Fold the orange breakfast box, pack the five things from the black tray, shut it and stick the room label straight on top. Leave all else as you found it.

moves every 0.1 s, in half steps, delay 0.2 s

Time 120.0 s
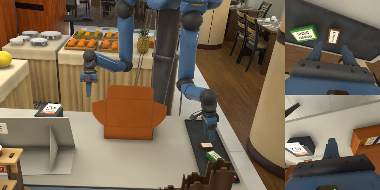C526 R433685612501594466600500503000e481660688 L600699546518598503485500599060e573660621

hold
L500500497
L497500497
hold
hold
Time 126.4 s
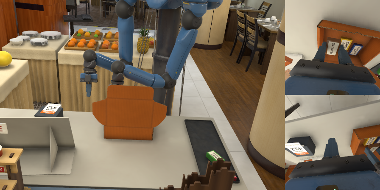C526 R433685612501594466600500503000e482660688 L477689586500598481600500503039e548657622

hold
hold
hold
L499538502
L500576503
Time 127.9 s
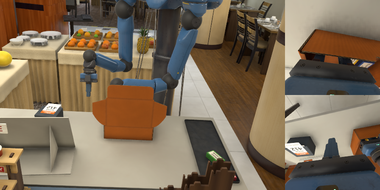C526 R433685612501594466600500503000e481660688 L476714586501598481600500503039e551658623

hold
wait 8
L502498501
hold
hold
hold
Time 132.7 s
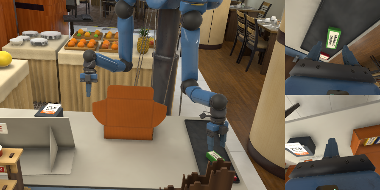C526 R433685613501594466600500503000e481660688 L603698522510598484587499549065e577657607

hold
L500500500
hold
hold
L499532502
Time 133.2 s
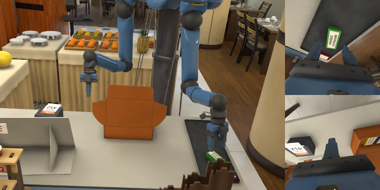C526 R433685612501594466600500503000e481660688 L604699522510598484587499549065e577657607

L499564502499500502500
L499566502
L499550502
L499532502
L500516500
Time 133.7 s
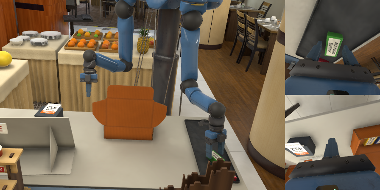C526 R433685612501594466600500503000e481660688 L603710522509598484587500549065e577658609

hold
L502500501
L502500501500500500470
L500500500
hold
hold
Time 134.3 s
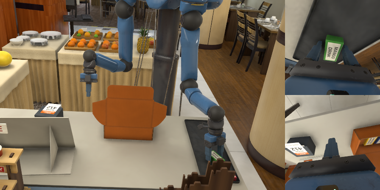C526 R433685612501594466600500503000e481660688 L603714522509598483587500549065e577658609

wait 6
L499498502
hold
hold
hold
L500462500
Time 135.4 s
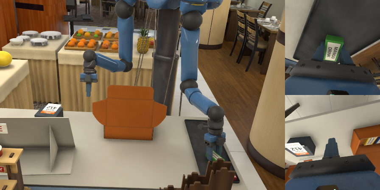C526 R433685612501594466600500503000e481660688 L603714522509598483587500549044e577658609

L495430506
L468438536500502500500
L436464569500504500500
L422476583500506500500
L418478585500506500500
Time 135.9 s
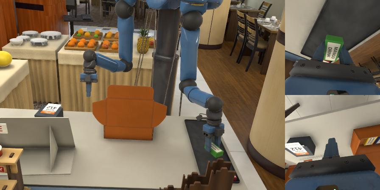C526 R433685612501594466600500503000e481660688 L598703527509598483587500549044e576658612

L419478584499506502500
L420478582497506500500
L419478584497508500500
L419476584496508502500
L419476581497508503500
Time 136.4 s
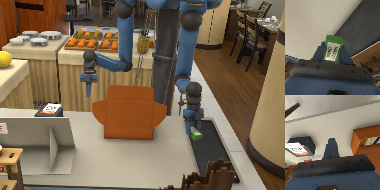C526 R433685612501594466600500503000e481660688 L574695553509598480590501543044e571660642

L417476580496510505500
L414474577493510505500
L410474573495512506500
L405474567497514507500
L399476557495516509500
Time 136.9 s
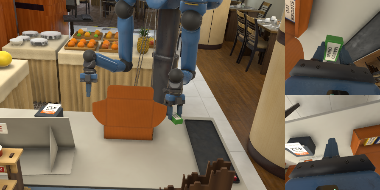C526 R433685613501594466600500503000e481660688 L554689573505597475593504536044e581656656

L390480540495518509500
L383486521498518509500
L382494500501518506500
L383500482503518503500
L383506472506516499500
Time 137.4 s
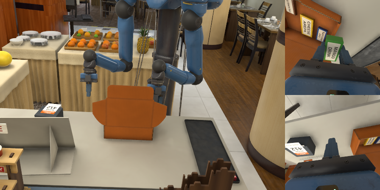C526 R433685612501594466600500503000e481660688 L522684583494596471597512519044e587658641

L387510468507514495500
L390510465506512492500
L391512463506510492500
L392514464508510491500
L400514468508508491500
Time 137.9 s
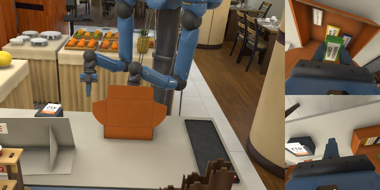C526 R433685612501594466600500503000e481660688 L491687575497597478600505507044e558659624

L438508481504506495500
hold
L500498503
hold
hold
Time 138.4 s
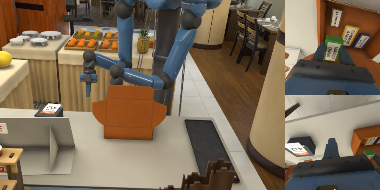C526 R433685612501594466600499503000e481660688 L477689571500598481600500503044e545655617

hold
L498502499
hold
hold
hold
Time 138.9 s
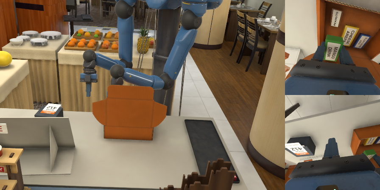C526 R433685612501594466600499503000e481660688 L477689571500598481600500503044e545656617

L501538498498500499500
L501576496
L502584494
L502574491
L501562493
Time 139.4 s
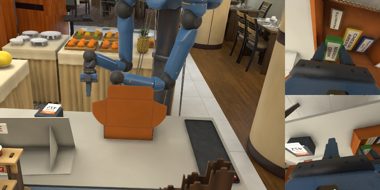C526 R433685612501594466600500503000e481660688 L477700570501598481600499503044e546656618

L501548493
L501532496
L500518500500500500515
L500506500500500500509
L500500500
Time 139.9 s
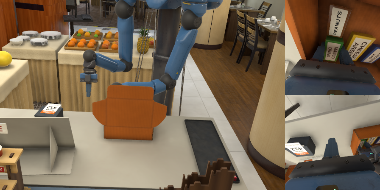C526 R433685612501594466600500503000e481660688 L477714568501598481600500503044e547656618

hold
hold
L500500500
hold
hold
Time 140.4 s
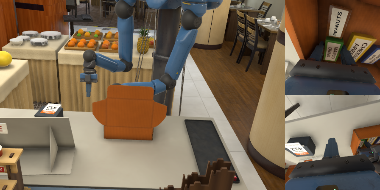C526 R433685612501594466600500503000e481660688 L477714568501598481600500503053e547656618

hold
hold
hold
L500498500
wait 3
L502454501
L502406501
L500390500
L507398503500498500500
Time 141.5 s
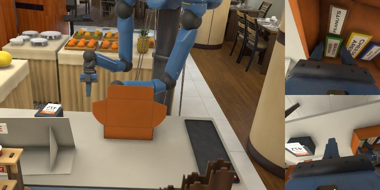C526 R433685612501594466600500503000e481660688 L477707568500598481600500503053e547656618

L546428522496490505500
L591462540493482512500
L614478544491476514500
L622478540491474514500
L623482530491472511500
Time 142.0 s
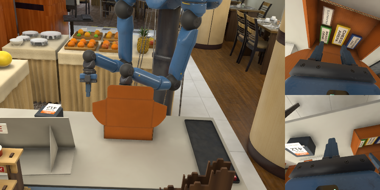C526 R433685612501594466600499503000e481660688 L494687575495597476599508514053e561660625

L624484518494472508500
L626486507493470505500
L627488495493468502500
L628492482496466499500
L629494471498466496500
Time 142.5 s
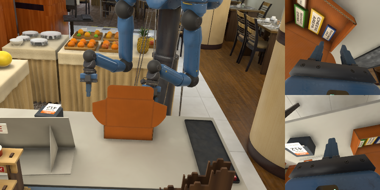C526 R433685612501594466600499503000e481660688 L524683579494595469591517537053e584659640

L626496458498466493500
L620500448501464493500
L613504437503464493500
L608506428506464492500
L601508423508466496500
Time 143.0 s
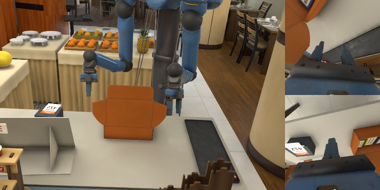C526 R433685613501594466600500503000e481660688 L561682565509595469573514566053e579657653

L596510416510466498500
L590512411511464499500
L584512406512464502500
L577514402512464502500
L572516399510464500500
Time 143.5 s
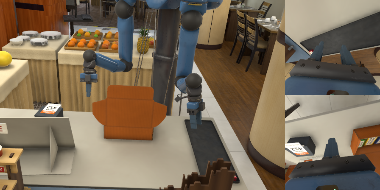C526 R433685612501594466600500503000e481660688 L586685542517597484548506588053e571660624

L568518398509462502500
L564518395509462502500
L557518394506460502500
L553520396503458500500
L547522404498458499500
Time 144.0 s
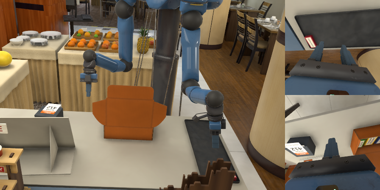C526 R433685612501594466600500503000e482660688 L603691513518598500514498599053e578651590

L539522411494456498500
L529518426494460498500
L517508460496478499500
hold
L500498500
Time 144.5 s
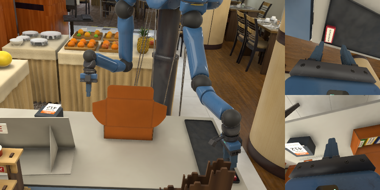C526 R433685612501594466600500503000e481660688 L612696493519598505479499598053e584635568

L500498500498500499500
hold
hold
hold
hold
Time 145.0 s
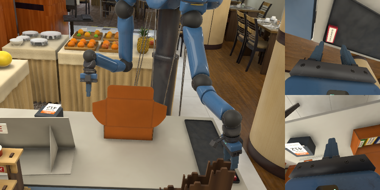C526 R433685612501594466600500503000e481660688 L612696493519598504479500598053e584635568

L500500500
hold
hold
R498500499 L498536490500508500500
L494570485500514500500
R500500500 L496570489
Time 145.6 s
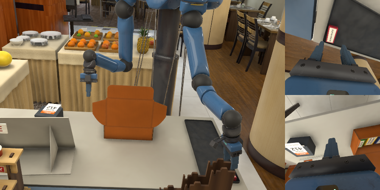C526 R433685612501594466600500503000e481660688 L612697492519598503480501598053e584634567

L499552494
L498530499
L499516502
hold
hold
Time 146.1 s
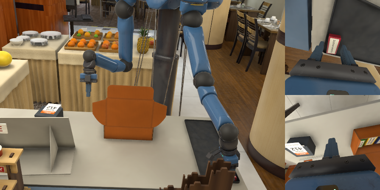C526 R433685612501594466600500503000e481660688 L611711490519598503485500599053e585629563

L500500500500500500472
hold
hold
hold
hold
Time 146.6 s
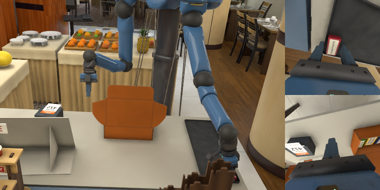C526 R433685612501594466600500503000e481660688 L611712490519598503485500599048e585629563

hold
hold
hold
L500462500
L499430504499504502500
L489440527500520503500
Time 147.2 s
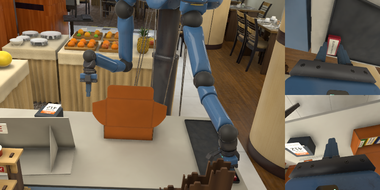C526 R433685612501594466600500503000e481660688 L611709490519598503485500599034e584631564

L478466549500536503500
L471478561499544502500
L464476573499554502500
L456474586500564503500
L450474593502570501500
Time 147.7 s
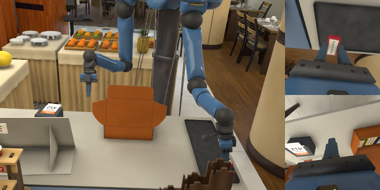C526 R433685612501594466600500503000e481660688 L605698503517598494519502598034e580648585

L447476594502572501500
L446478592502572501500
L443480590503572500500
L439484587503572500500
L437486588503572500500
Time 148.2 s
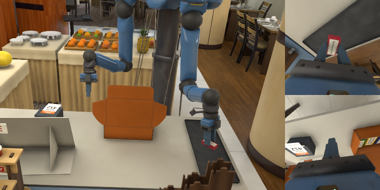C526 R433685612501594466600500503000e481660688 L591691528509599486576502565034e574658612

L434486585501572498500
L430488583500572500500
L426490579502572501500
L425492576503572500500
L421494572502572501500
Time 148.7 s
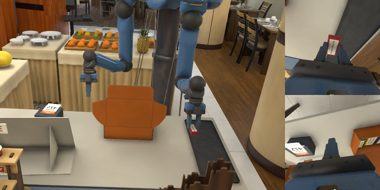C526 R433685612501594466600500503000e481660688 L575688549501599483600501509034e571660631

L416496568502572501500
L411498565500572503500
L408498562500572503500
L404500558500574503500
L402502554500572503500
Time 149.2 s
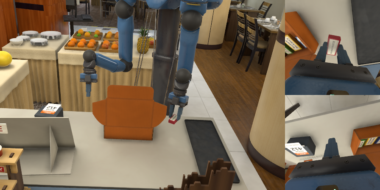C526 R433685612501594466600500503000e481660688 L553687569490599487583501445034e574659648

L397502548500572503500
L391502543497572503500
L387504537497572503500
L388506533500570503500
L423504522500546503500
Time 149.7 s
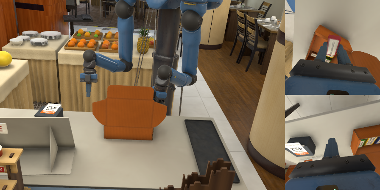C526 R433685612501594466600500503000e481660688 L522687583483598495523500403034e581659642

L468500508500518503500
hold
hold
hold
L499500502
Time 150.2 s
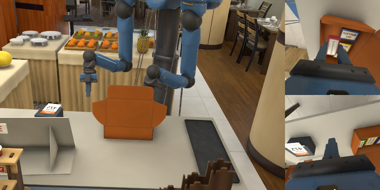C526 R433685612501594466600500503000e481660688 L512688586481598500503500400034e578660637

L500514500
L500548497
L501574498
L503580500
L502570501
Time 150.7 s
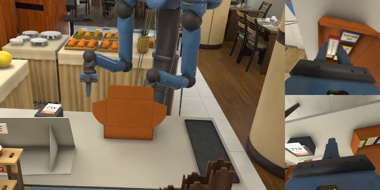C526 R433685612501594466600500503000e481660688 L512697586481598500503501400034e580660639

L500558500
L500544500
L500526500
L500514500498500499514
L500504500500500500509
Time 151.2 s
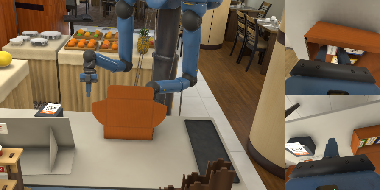C526 R433685612501594466600500503000e481660688 L512711586481598500503500400034e582659641

hold
hold
hold
L500500500
hold
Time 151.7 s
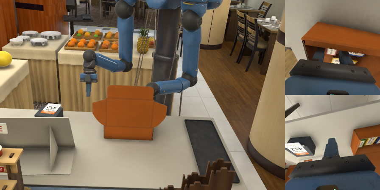C526 R433685612501594466600500503000e481660688 L512712586481598500503500400043e582659641

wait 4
L499498502
hold
hold
R498518496507524498500 L502458501
R498538493515546497500 L502414501
R498546493518554497500 L500398500
R498544493518556494500 L493402497499496502460
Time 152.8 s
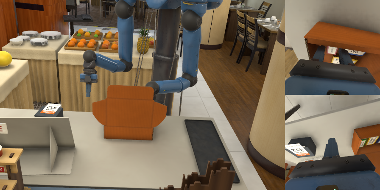C526 R433688612498595470600498490000e481660688 L513706586481598500503500400043e581659640

R498544493518554494500 L459416487498484506460
R499540494517550495500 L424432477497470513460
R500524497510532498500 L407440468495460519466
R500508500 L405440464494454523500
L407440463493448528500
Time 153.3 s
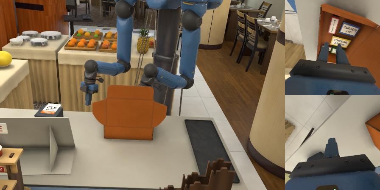C526 R433699610493599487585499447000e478660684 L504684583476597495515499401019e574660633

L406440460492444529500
L407442456492444529500
L408446451492446529500
L408448451491450526500
L416450455492458522500
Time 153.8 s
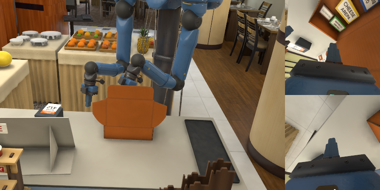C526 R433700610492599488582500443000e477660684 L478668573461588472561502421000e559659623

L449468474496476512500
hold
L503500500499500502500
hold
hold
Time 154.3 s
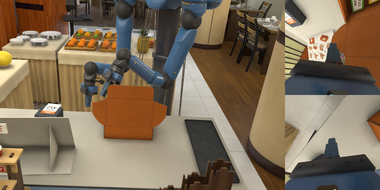C526 R432700610492599488582499443000e477660684 L460659564459580456581510442000e545656618

hold
L497500500
R500496500 L499496502
R500486500e500486500 L500484500e500486500
R500472500e500470500 L501470498e502470501
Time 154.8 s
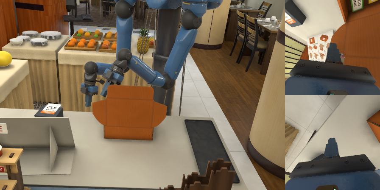C526 R432700610492599488582499443000e477660684 L461659564458580456581510442000e545656618

R500458500e500460500 L500460500e500460500
R500448500e498460499 L502452501e496458499
R500450500e498460499 L502450501e496458499
R500458500e500460500 L500456500e498460499
R500462500e500460500 L500462500e500460500
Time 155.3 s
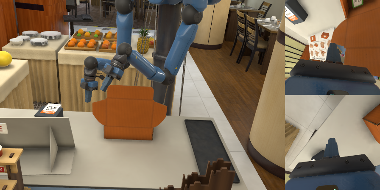C526 R432690610492599488582500443000e477651683 L461648564458580456581510442000e545646618

R500460500e500460500 L500460500e500460500
R500460500e500460500 L500460500e500460500
R500460500e500460500 L500460500e500460500
R500460500e500460500 L500462500e502460501
R500460500e500460500 L500460500e502460501
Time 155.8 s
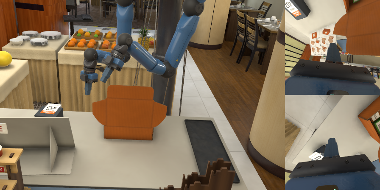C526 R432680610492599488582500443000e477642683 L461638564458580456581510442000e545637618

R500466500e502460501 L502466501e503462503
R500478500e502464504 L502478501e507468503
L500492500
R502498501
hold
